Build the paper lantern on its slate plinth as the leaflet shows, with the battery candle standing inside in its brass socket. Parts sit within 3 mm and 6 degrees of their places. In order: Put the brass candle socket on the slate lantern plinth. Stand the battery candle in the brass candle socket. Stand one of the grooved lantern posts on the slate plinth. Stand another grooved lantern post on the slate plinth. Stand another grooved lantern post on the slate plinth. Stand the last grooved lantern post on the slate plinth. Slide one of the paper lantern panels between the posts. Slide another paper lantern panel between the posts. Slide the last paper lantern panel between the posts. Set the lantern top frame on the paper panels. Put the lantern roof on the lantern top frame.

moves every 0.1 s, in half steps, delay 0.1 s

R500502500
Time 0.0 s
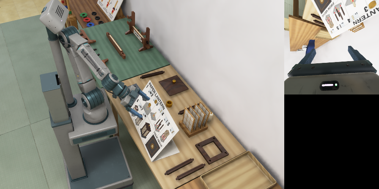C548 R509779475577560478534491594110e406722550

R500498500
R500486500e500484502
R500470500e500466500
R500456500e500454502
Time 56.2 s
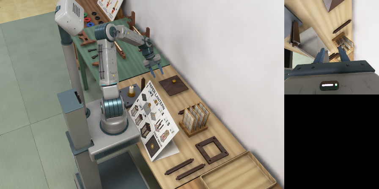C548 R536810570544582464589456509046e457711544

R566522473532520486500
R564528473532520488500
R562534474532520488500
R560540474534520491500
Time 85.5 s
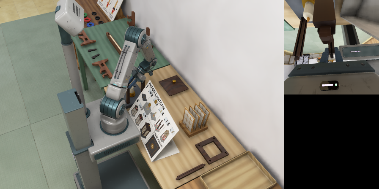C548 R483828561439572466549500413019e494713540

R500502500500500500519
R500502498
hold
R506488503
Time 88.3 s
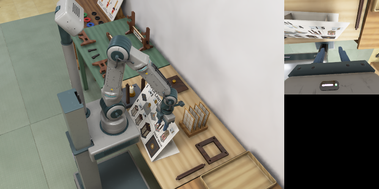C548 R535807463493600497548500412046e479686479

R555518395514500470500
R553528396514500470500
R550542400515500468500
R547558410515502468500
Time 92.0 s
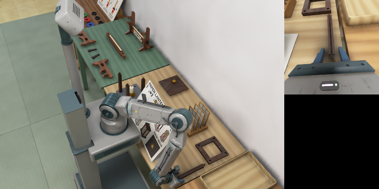C548 R563874424564570533546500411046e550757440

R500502500500500500460
hold
R500494500
R500478500
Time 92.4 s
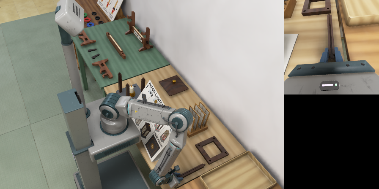C548 R563874424564570533546500411019e550757440

R500468500
R500466500
R500476502
R500488502500500498500
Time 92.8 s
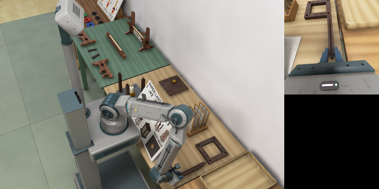C548 R563868424564570533546500411019e549752441

hold
hold
hold
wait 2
R500500498
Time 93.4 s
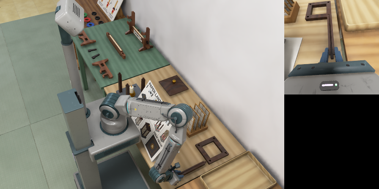C548 R563867424564569533546500411019e548750442

hold
hold
hold
R512486514503502505500
R524468532507504509500
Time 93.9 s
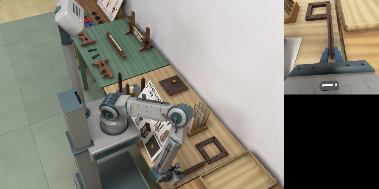C548 R563867424564569533546500411019e548750442

R537448550510506514500
R546438561514506516500
R553430566516508516500
R553428570518508519500
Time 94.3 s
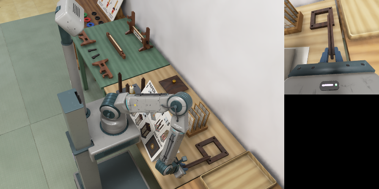C548 R570857433559572535542510410019e547738453

R551428570518508519500
R553426568516508518500
R553428568514510518500
R553428570513510520500
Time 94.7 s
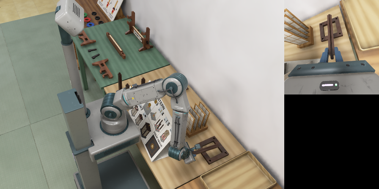C548 R581842447552575540534525409019e540722467

R550428572515510520500e461452559
R550428572515510520500
R546432577513510520500
R541434583513510520500
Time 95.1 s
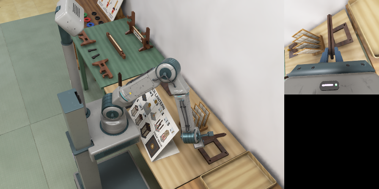C548 R592826461544578544523538410019e532712479

R532438589513510520500
R527444595511512522500
R518450602511512522500
R507456606511510522500e469484548
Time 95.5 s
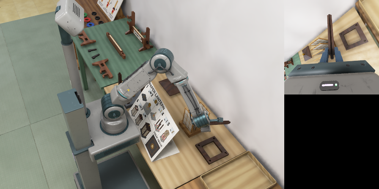C548 R599813480536580548509548413019e525706488

R497464609511510522500
R490472612511512522500
R482480613509512521500
R474486611509510521500
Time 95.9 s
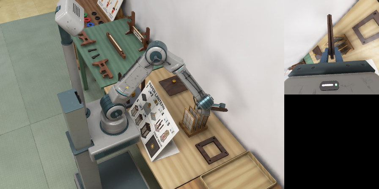C548 R600805502527582551494554416019e519703497

R468492611509510521500
R462496610507512523500e472494540
R460500610507512523500e474498543
R458502611507510523500
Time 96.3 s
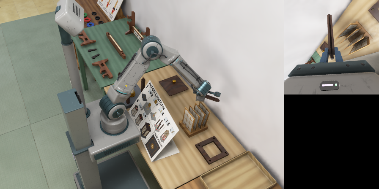C548 R593802525518582554479557421019e513702505

R458502609507510523500
R457502607505512523500
R453502606505512523500
R449504606505510523500
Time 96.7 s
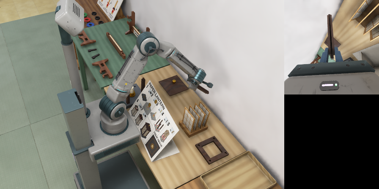C548 R585803548509582556463555425019e509702513

R445506601505510523500e476506539
R440508599503512523500
R430510595503512523500
R423512586503510525500
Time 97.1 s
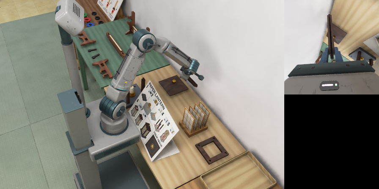C548 R574803570500581558448550430019e504703520

R416516577503510525500
R409518572501510524500
R402520565501510522500
R397524554501510522500e465498519
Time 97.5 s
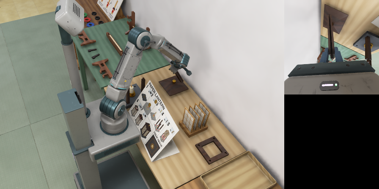C548 R556806587491580559435540436019e499704525

R395526544501512524500
R392528537499510524500
R391528531499510524500
R387528525499510524500
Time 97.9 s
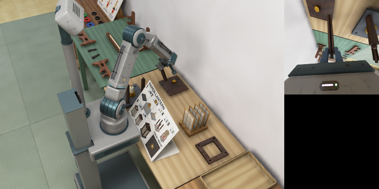C548 R535811597482578560424528441019e493703529

R388528523497510524500
R388528521497508524500
R390528519497508524500
R397528518497508524500
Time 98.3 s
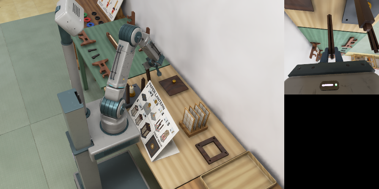C548 R512817602474575561417514447019e488703531

R417522515497508518500e477506517
R442518510496506512500
R469510504499502506500
R490504501499500504500
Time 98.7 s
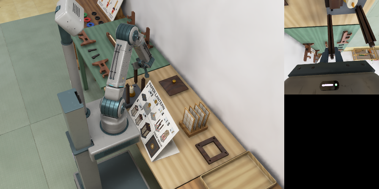C548 R494821605467573561413502451019e484704534

hold
hold
hold
R503504496
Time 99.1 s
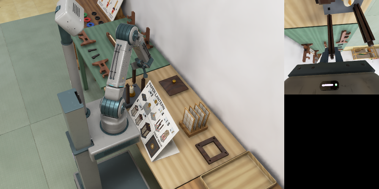C548 R493822605466572560413500451019e484705534

R505506493
R506506489
R506506489
R503506490
